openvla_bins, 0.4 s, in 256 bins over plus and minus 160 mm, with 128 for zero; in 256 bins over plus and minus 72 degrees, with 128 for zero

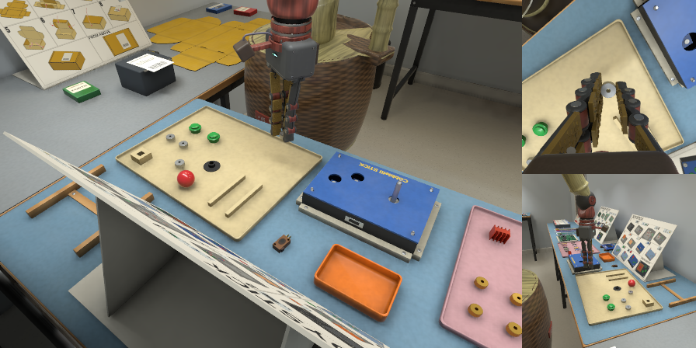R 47 -89 643, 0 74 67, 39 61 -69, 17. Camera 457, -1 -75 -66

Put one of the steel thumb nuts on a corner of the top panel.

186 138 121 127 78 83 19
